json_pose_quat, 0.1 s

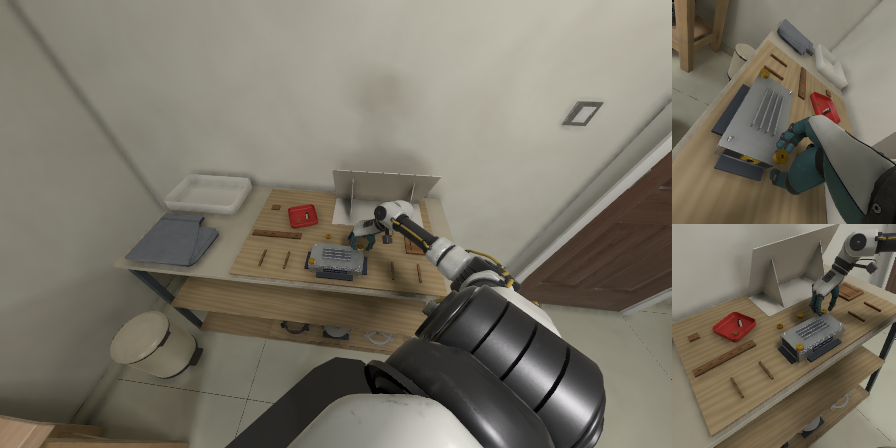R 414 -475 80, 0 -1 -100, 83 56 0, 31, tips 15 24 125, 24 70 126, 7 70 125, -10 41 65, -21 39 59. Base. Head -39 45. Camera 53 -57 760, 55 -44 -71, -63 -78 0
{"arm": {"position": [0.414, -0.475, 0.080], "rotation": [0.002, 0.471, 0.882, -0.003], "gripper": 0.031, "thumb": [0.015, 0.024, 0.125], "index": [0.024, 0.070, 0.126], "middle": [0.007, 0.070, 0.125], "ring": [-0.010, 0.041, 0.065], "little": [-0.021, 0.039, 0.059]}, "base": [0.000, 0.000, 0.000], "head": [-0.681, 0.792]}

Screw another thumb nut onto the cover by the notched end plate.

{"arm": {"position": [0.416, -0.475, 0.081], "rotation": [0.003, 0.286, 0.958, -0.003], "middle": [0.006, 0.070, 0.124], "ring": [-0.010, 0.041, 0.066]}}
